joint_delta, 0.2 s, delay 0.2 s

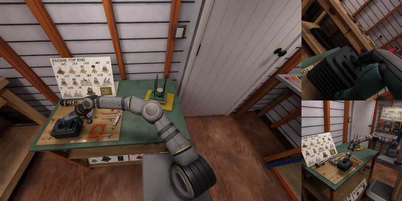R joints -22 76 74 58 -38 36 -42, 345 579 94, -3 30 -95, -19 93 30, 51, tips 13 6 105, 17 69 105, 4 70 105. Torso joints 488. Base. Camera 18 157 657, 65 -4 -76, -6 -100 0

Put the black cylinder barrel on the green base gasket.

R505484494506529496488485t503535492i500483497m499488498 T522
